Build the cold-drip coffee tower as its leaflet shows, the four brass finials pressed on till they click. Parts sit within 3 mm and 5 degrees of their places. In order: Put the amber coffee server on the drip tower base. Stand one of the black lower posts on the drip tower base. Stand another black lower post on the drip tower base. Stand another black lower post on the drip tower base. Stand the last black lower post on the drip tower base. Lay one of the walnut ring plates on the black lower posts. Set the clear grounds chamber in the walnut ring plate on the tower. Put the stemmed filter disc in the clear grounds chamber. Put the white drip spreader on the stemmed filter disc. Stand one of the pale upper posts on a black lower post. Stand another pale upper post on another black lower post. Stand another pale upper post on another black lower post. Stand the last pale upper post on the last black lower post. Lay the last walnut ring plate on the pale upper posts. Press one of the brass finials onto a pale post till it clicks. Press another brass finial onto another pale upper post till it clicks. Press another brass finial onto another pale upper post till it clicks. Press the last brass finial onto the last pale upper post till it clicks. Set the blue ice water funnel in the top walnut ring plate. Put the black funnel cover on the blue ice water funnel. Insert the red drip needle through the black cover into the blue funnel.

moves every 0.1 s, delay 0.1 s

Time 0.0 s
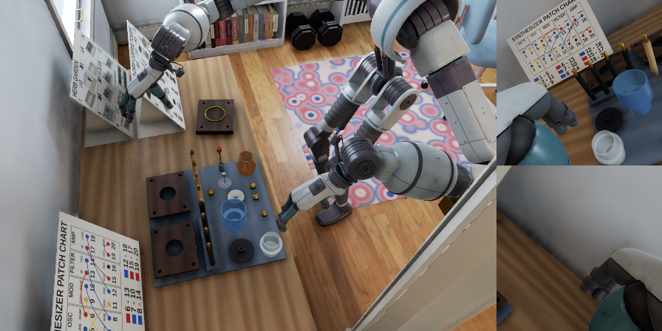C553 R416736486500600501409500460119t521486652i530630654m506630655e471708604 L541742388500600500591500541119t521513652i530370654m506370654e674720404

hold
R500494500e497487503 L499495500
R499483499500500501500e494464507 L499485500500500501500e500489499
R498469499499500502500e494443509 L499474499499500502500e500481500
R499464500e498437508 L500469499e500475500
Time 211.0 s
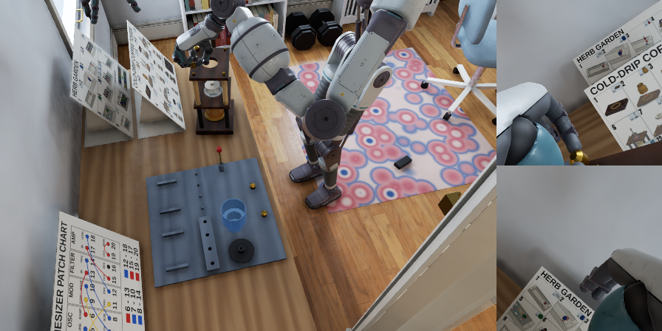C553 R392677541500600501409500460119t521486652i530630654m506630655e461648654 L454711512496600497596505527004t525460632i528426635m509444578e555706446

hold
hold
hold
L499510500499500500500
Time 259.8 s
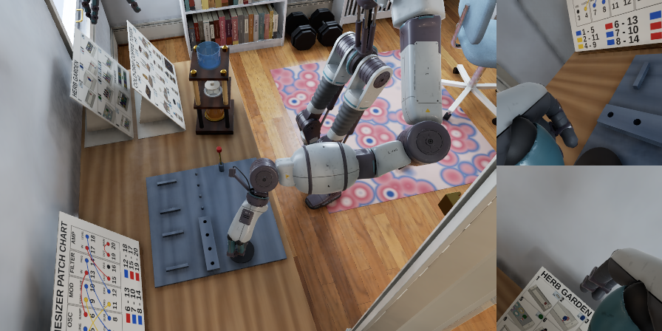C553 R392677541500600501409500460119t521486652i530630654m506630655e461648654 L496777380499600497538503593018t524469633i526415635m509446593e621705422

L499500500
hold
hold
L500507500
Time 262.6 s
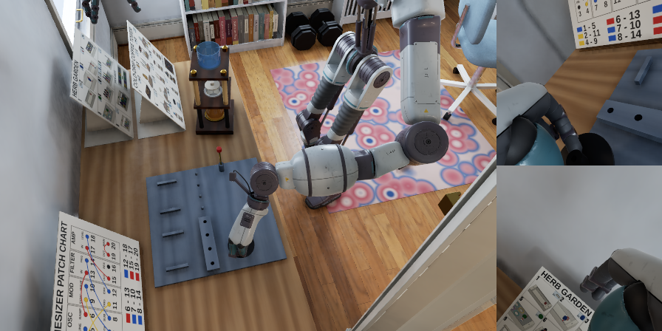C553 R392677541500600501409500460119t521486652i530630654m506630655e461648654 L496780380499600496538504593006t524463633i528428635m509445583e620706423

hold
hold
L498493511500503500500m500499498
L496486522500505500500
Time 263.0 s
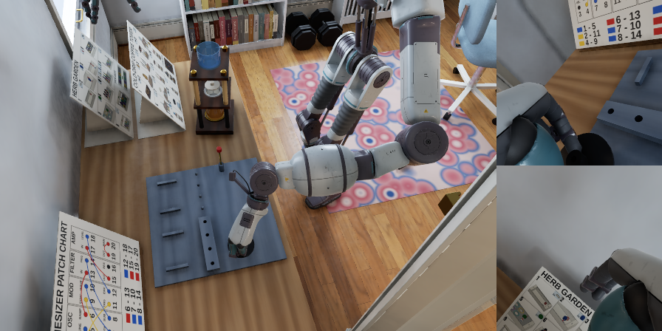C553 R392677541500600501409500460119t521486652i530630654m506630655e461648654 L496780380499600496538504593006t524463633i527428635m509445580e621706423

L493476535500508500500
L492471542500509500500e505491494
L490468546500511500500
L490468547500511499500
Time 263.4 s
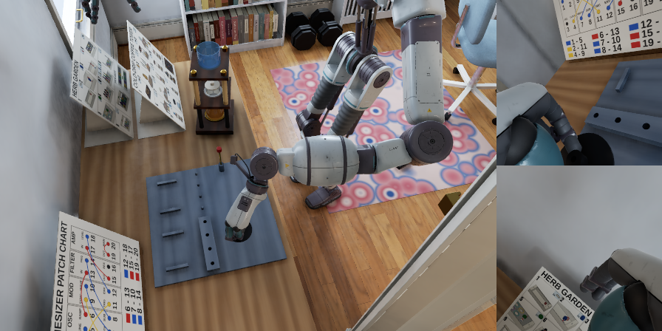C553 R392677541500600501409500460119t521486652i530630654m506630655e461649654 L493770395498600496548505588007t524463633i527428635m509444579e623703421

L490466546501511499500
L490466546501511499500
L490466546501511500500
L490467546501511500500e491495497
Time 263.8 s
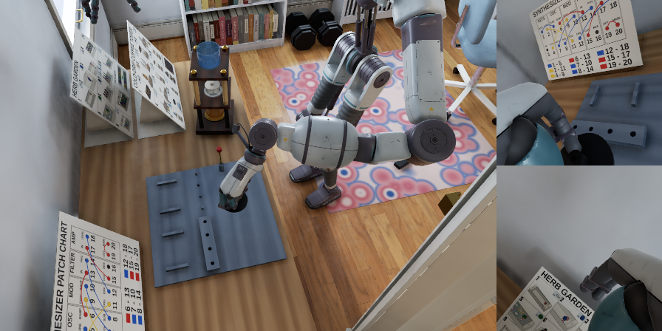C553 R392677541500600501409500460119t521486652i530630654m506630655e461648654 L489756413498600496561505579007t524463633i527428635m509444579e622702420

L490466546501510500500e488494497
L490466546501511499500
L490466547501511499500
L490466546500511499500
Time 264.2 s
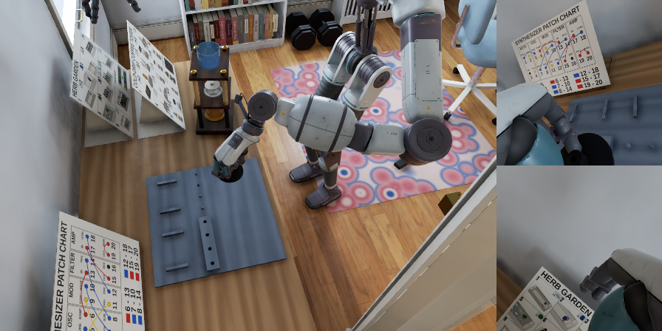C553 R392677541500600501409500460119t521486652i530630654m506630655e461648654 L485743432497600496572505570007t524463633i527428635m509444579e616700419

L490466546500511500500
L490467546501511500500
L490467546501511500500e472499502
L490467547501511499500e469499503
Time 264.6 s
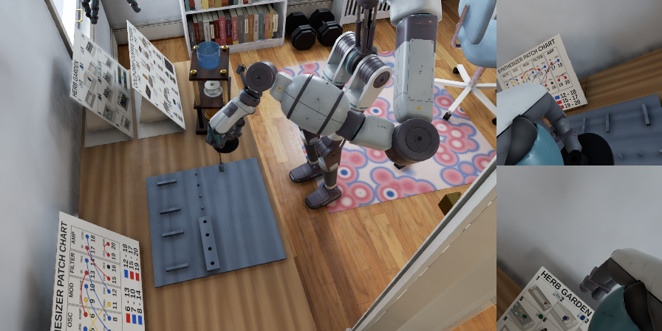C553 R392677541500600501409500460119t521486652i530630654m506630655e461648654 L482729450497600497581505558007t524463633i527428635m509444579e607701421

L490468546500511499500e466499504
L489468547500511500500e464500507
L489470547500511500500e462500508
L489468547501511500500e460499510
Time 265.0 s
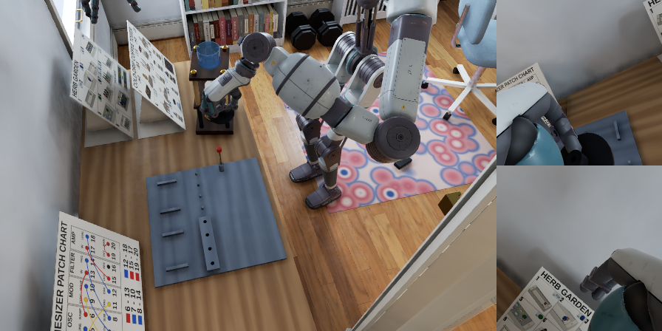C553 R392678541500600501409501460119t521486652i530630654m506630655e461648654 L478717469496600497589505545007t524463633i527428635m509444579e593701423

L490469548501511500500e459498511
L490471549501511500500e458497513
L489473549500511499500
L488474550500512500500
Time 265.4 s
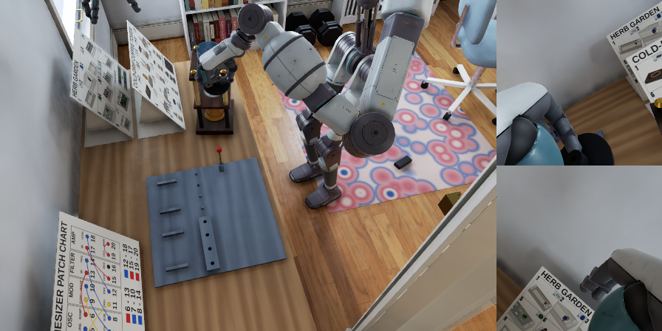C553 R392677541500600501409500460119t521486652i530630654m506630655e461648654 L474704489496600498595505531007t524463633i527428635m509444579e576700428

L489476551500512500500
L489479552500512500500
L488483553500512500500
L488490553501513500500
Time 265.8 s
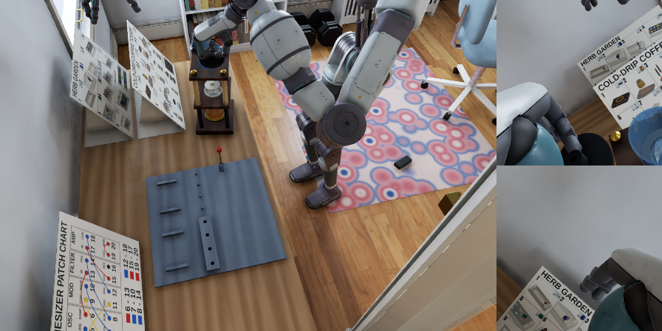C553 R392677541500600501409500460119t521486652i530630654m506630655e461648654 L469695509495600498599505515007t524463633i527428635m509444579e559698437

L490499546501511500500e473500521
L492506537501509500500e482502516
L495509524501506500500
L497510514
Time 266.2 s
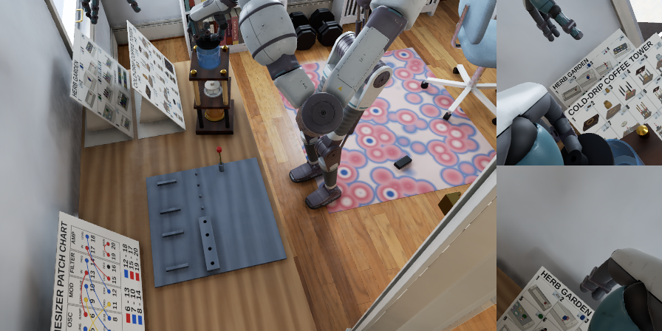C553 R392677541500600501409500460119t521486652i530630654m506630655e461648654 L465695527495600499600505501007t524463633i527428635m509444579e550699445

L499505505500501501500
L500502502
hold
hold
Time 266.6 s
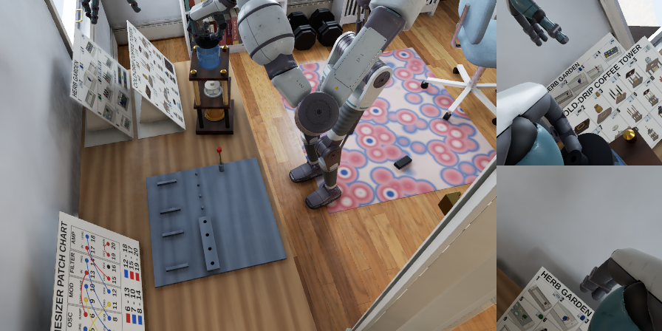C553 R392677541500600501409500460119t521486652i530630654m506630655e461648654 L465697530495600499600505499007t524463633i527428635m509444579e550700445

hold
L499508499501500499500
L499516499
L500517499
L500511500
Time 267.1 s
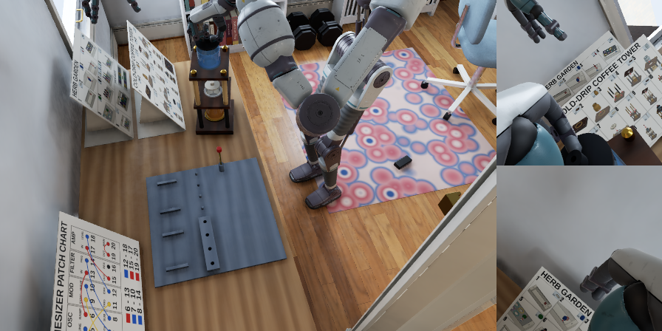C553 R392678541500600501409500460119t521486652i530630654m506630655e461649654 L465701530496600500600504499007t524463633i527428635m509444579e552702445

L500508500
L500509501
L500507500
L500503500
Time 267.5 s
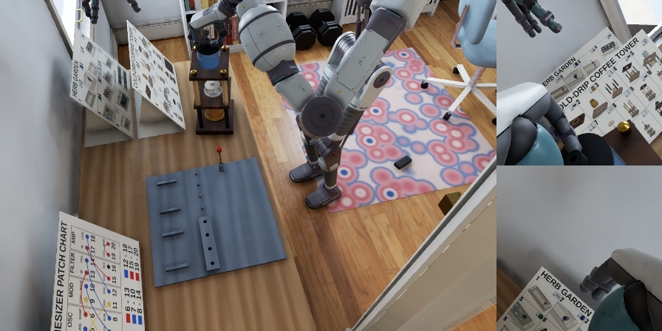C553 R392677541500600501409500460119t521486652i530630654m506630655e461648654 L465705530496600500600504499007t524463633i527428635m509444579e554704445

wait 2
Lt501493497i502508496
Lt500497499i500503499
L500500500t500501500i500499500
hold
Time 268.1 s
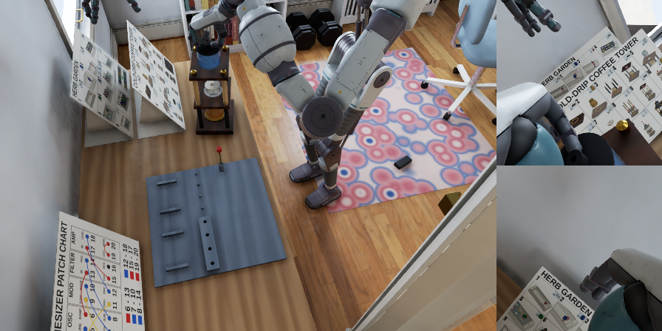C553 R392677541500600501409500460119t521486652i530630654m506630655e461648654 L465705530496600500600504499008t524464633i527427636m509444579e554704445

Lt500501500
Lt500501500i500499500
Lt500503500i499497500
Lt500508502i499491500m500501504
Lt500508500i498489499m500500507
Lt500505500i499493499m500500507
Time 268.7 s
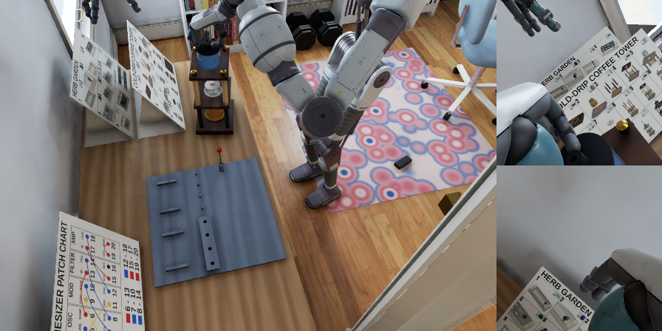C553 R392677541500600501409500460119t521486652i530630654m506630655e461648654 L465705529496600500600504499016t524469634i526421636m509445581e554704445

Lt500502499i500498500m500500508
L500500500m500500506
L500499500t500499500m500501506
Lt500498500
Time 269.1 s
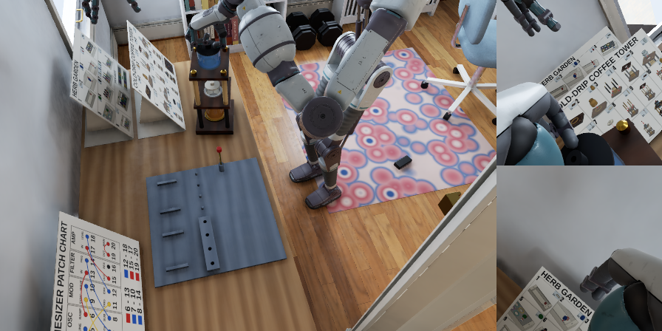C553 R392677541500600501409500460119t521486652i530630654m506630655e461648654 L465705530496600500600504499021t524472633i526416635m509445590e554704445

L500499500t500497500
Lt500497500
Lt500497500
hold
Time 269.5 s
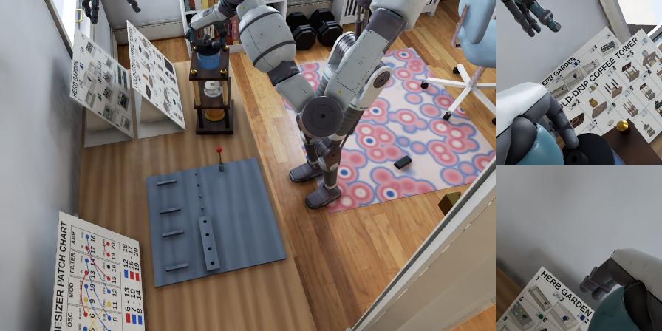C553 R392677541500600501409500460119t521486652i530630654m506630655e461648654 L465704530496600500600504499017t524469633i526416635m509446593e553704445

hold
L500488500
L500476500
L500470499i500502500
L501476496t500497499i500504499m500500497
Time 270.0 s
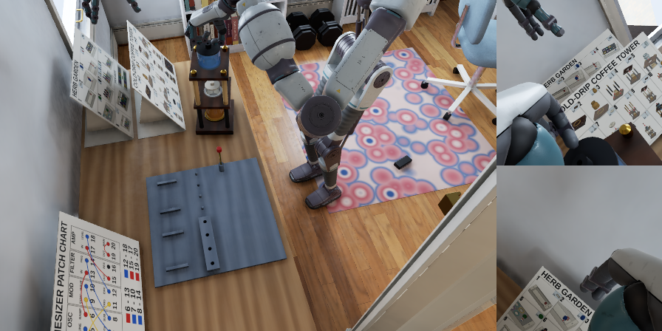C553 R392677541500600501409500460119t521486652i530630654m506630655e461648654 L465698529495600500600505499016t524468633i526416635m509446593e550700446

L501483492t500501500i500501500m499500500
L502491485t500500501i500499500
L504502472t500500501m500500502
L507510458e535500473
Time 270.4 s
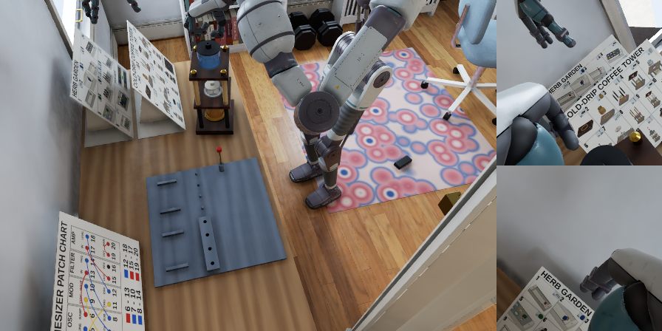C553 R392677541500600501409500460119t521486652i530630654m506630655e461648654 L465692525496600500600504499015t524467633i526418635m508446592e552698442

L508519451i500499500e546502469
L508524450
L507529452
L507532454
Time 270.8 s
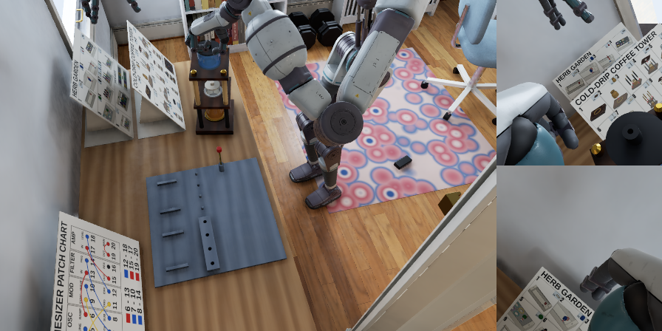C553 R392677540500600501409500460119t521486652i530630654m506630655e461648654 L468700506496600500600504499015t524466634i526417635m509446593e571699431

L506534456
L506535458
L506538459
L506540460501500500500
